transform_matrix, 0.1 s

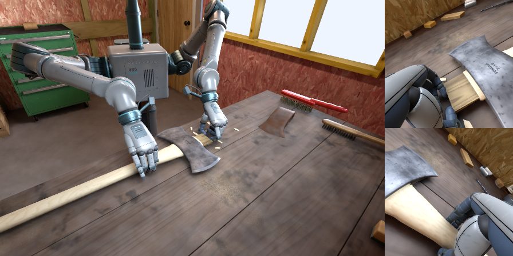R 616 -79 984, 0 -1 -100, 96 27 0, 36, tips 7 18 121, 19 69 123, 3 67 123, -13 67 119, -28 100 99. L 548 147 970, 5 -26 -97, -97 -26 2, 6, tips 17 -30 104, 18 -65 105, 7 -36 87, -8 -31 78, -18 -32 71. Camera 1084 -144 1437, -76 33 -57, 37 93 4
right matrix: -0.273 0.962 0.003 0.616 0.962 0.273 -0.011 -0.079 -0.011 0.000 -1.000 0.984; gripper: 0.036; thumb: 0.007 0.018 0.121; index: 0.019 0.069 0.123; middle: 0.003 0.067 0.123; ring: -0.013 0.067 0.119; little: -0.028 0.100 0.099
left matrix: 0.257 -0.965 0.052 0.548 -0.931 -0.261 -0.256 0.147 0.261 0.017 -0.965 0.970; gripper: 0.006; thumb: 0.017 -0.030 0.104; index: 0.018 -0.065 0.105; middle: 0.007 -0.036 0.087; ring: -0.008 -0.031 0.078; little: -0.018 -0.032 0.071

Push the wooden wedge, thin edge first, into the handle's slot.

right matrix: -0.289 0.957 -0.002 0.611 0.957 0.289 0.001 -0.068 0.001 -0.001 -1.000 0.985; gripper: 0.020; thumb: 0.019 0.060 0.105; index: 0.020 0.044 0.115; middle: 0.004 0.055 0.119; ring: -0.011 0.061 0.118
left matrix: 0.251 -0.967 0.051 0.550 -0.932 -0.256 -0.255 0.139 0.259 0.016 -0.966 0.971; thumb: 0.025 -0.030 0.105; index: 0.018 -0.066 0.105; middle: 0.006 -0.037 0.086; ring: -0.008 -0.031 0.077; little: -0.018 -0.033 0.071
